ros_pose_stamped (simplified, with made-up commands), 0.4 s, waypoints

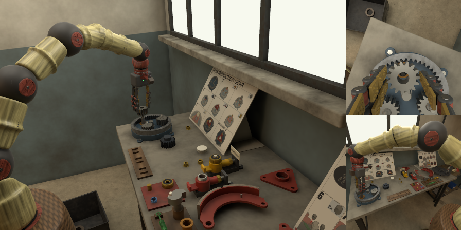R 729 318 924, 0 16 -99, 100 2 0, 57. Camera 21 -829 1432, 57 73 -39, 76 -64 -8
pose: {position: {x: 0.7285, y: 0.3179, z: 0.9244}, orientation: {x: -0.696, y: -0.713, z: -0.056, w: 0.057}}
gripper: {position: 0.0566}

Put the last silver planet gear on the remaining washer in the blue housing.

pose: {position: {x: 0.7277, y: 0.3180, z: 0.9152}, orientation: {x: -0.696, y: -0.713, z: -0.055, w: 0.057}}
gripper: {position: 0.0468}
